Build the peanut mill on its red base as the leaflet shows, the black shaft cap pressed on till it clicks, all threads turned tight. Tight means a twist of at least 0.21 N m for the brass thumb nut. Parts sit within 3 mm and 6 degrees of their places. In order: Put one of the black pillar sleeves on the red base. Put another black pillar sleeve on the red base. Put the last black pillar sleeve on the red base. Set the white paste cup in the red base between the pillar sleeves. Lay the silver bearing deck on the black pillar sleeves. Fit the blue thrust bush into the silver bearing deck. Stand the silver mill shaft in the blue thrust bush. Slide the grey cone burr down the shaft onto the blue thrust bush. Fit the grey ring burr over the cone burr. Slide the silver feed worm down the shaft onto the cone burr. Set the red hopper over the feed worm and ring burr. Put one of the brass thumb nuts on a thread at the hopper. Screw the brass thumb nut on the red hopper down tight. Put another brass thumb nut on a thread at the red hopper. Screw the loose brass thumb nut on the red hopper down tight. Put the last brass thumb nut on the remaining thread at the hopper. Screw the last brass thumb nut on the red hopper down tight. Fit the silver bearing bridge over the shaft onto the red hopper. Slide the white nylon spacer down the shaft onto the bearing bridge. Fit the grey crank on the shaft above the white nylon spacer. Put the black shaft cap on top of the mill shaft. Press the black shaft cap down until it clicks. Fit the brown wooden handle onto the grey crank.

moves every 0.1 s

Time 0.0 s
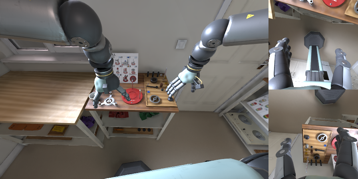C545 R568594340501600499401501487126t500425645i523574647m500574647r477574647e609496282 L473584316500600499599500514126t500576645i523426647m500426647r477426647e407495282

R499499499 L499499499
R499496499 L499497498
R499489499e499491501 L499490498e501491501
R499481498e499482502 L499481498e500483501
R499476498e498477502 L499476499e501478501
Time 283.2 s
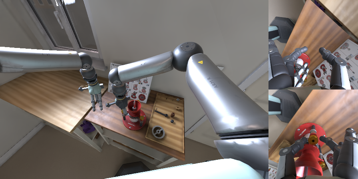C545 R480639335502600499452502588037t500472645i523593637m500527646r477587641e546537326 L436629354500600500483500599033t500526645i523398629m500476647r477398629e398525296

Ri500508494m500502500r500513491
Rr500512491
Ri500504496r500510492
Ri500504496
hold
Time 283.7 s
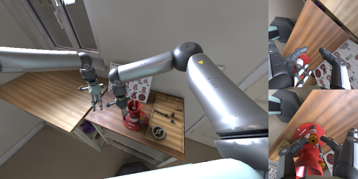C545 R480639335502600499452502588040t500470645i523597634m500528646r477601630e546536326 L436629354500600500483500599033t500526645i523398629m500476647r477398629e398525296

hold
R502491499i500504496r500501499
R502480499
R502466498e504479496
R504455497500499500500t500498500m500502500e507473494
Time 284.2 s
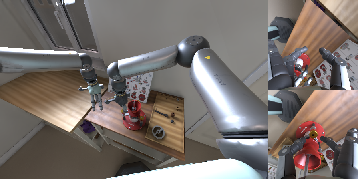C545 R481629335502600500452501588040t500470645i523597634m500528646r477602629e548532325 L436629354500600500483500599033t500526645i523398629m500476647r477398629e398525296

R512452496500496500500i500504497e515470492
R520454494499493500500e521466489
R528463492499491500500t500495500m500505500e527470489
R533473491500490500500t500498500i500504496m500502500
R535482491500489500500t500495500m500505500e532484491
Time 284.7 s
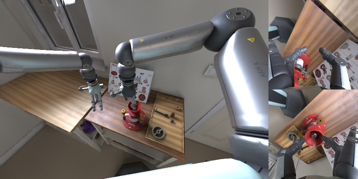C545 R494608332501600500439501579047t500467645i523600632m500532646r477602629e561516320 L436629354500600500483500599033t500526645i523398629m500476647r477398629e398525296

R534487491500489500500t500498500i500504497m500502500e530481487
R534492490500489500500t500495500m500505500e529485487
R534495489500489500500t500498500m500501500e531493490
R535498490500489500500t500495500i500501499m500504500e531499491
R535500491500489500500t500498500m500501500e531501491
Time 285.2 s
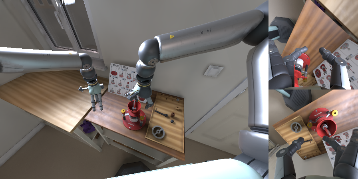C545 R512606327501600500424500565055t500463645i523603629m500536646r477602629e579509314 L435629354500600500483500599033t500526645i523398629m500476647r477398629e398525296

R534502491500489500500t500495500m500505500e530502490
R534503491500489500500t500499500m500502500
R534505490500489500500t500496500m500505500
R534505490500489500500t500498500m500501500
R534505490500489499500t500495500m500504500
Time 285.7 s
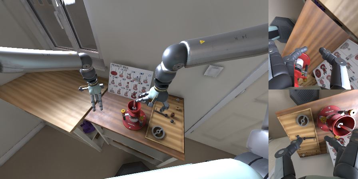C545 R531608323500600500412500547063t500459645i523602629m500540646r477602629e598512307 L435629354500600500483500599033t500526645i523398629m500476647r477398629e398525296

R534506490500489499500t500498500m500501500
R533506491500489500500t500495500m500504500e529508483
R534507491500489500500t500499500m500501500
R534510491500489500500t500496500m500505500
R532516491500490500500t500499500m500502500
